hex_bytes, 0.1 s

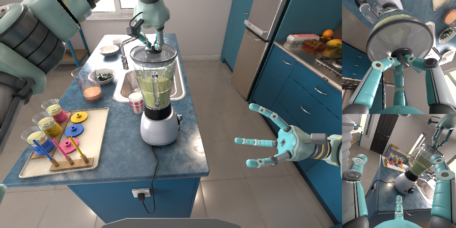R 209 351 283, -98 -1 21, 21 0 98, 142, tips 0 -82 146, 71 41 147, -71 41 146. L -50 200 541, 1 92 40, -100 1 0, 3, tips 0 19 145, 4 -2 145, -5 -2 147. Base. Head 0 43. Camera 644, 0 68 73, 100 0 0

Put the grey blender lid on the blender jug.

80080080080080080000080080080080080080080080080082280383F8097F67FCA5D800800800800800800800800800800800800800800
